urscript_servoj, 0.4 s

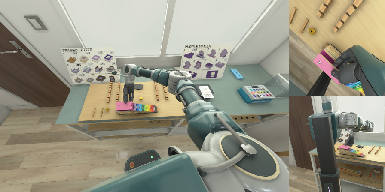R joints 66 21 -84 59 105 -89 45, 482 -7 889, -89 31 -32, 38 12 -92, 0, tips 16 41 124, 21 56 125, 4 53 124, -12 50 121, -28 53 109. Torso joints 757. Base. Head -18 56. Camera 122 -25 1466, 53 -17 -83, -31 -95 0
servoj([1.1507, 0.3749, -1.4594, 1.0369, 1.8391, -1.5554, 0.7853])
rq_move(255)
set_thumb([0.016, 0.041, 0.124])
set_index([0.021, 0.056, 0.125])
set_middle([0.004, 0.053, 0.124])
set_ring([-0.012, 0.050, 0.121])
set_little([-0.028, 0.053, 0.109])
set_torso([0.757])
set_base([0.000, 0.000, 0.0000])
set_head([-0.3186, 0.9767])

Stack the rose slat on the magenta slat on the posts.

servoj([1.1543, 0.3968, -1.4615, 1.0907, 1.8188, -1.5310, 0.8127])
set_thumb([0.016, 0.040, 0.124])
set_index([0.021, 0.057, 0.125])
set_middle([0.004, 0.054, 0.125])
set_little([-0.028, 0.054, 0.109])
set_base([0.000, 0.000, -0.0001])
